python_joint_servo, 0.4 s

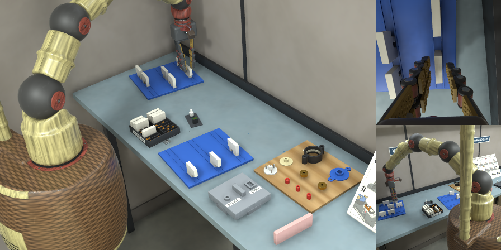R joints -13 49 19 57 0 54 -55, 773 178 63, 1 0 -100, 93 -37 1, 27. Torso joints 250. Base. Camera -620 -1279 1171, 56 60 -57, 68 -73 -9
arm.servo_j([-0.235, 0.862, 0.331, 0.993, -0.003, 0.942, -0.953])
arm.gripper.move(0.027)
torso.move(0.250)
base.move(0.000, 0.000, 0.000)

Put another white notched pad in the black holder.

arm.servo_j([-0.235, 0.861, 0.331, 0.993, -0.003, 0.942, -0.952])
arm.gripper.move(0.006)
